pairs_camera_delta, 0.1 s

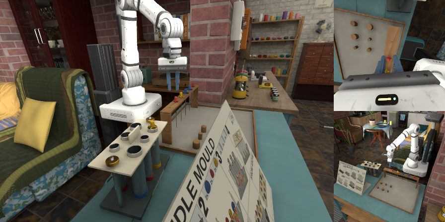R 27 -99 694, 5 92 38, -99 -2 16, 22. Base. Camera 416, -5 -92 -39

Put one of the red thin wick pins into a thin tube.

position x=+11 y=-4 z=+29 rotation rx=+0.5 ry=+0.4 rz=+0.1 | base forward=+0 left=+0 turn_left=+0.0
